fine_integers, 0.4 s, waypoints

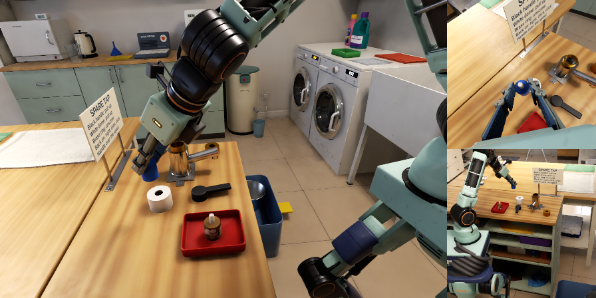R 613 -188 946, 45 -43 -78, -69 -73 0, 33. Base. Camera 563 258 1206, -21 -84 -50, -96 27 -4
61321,-18784,94556,25560,-10195,8978,3327,0,0,0

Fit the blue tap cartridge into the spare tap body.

55972,-31646,94458,23963,-12497,8380,42,-1,9,1
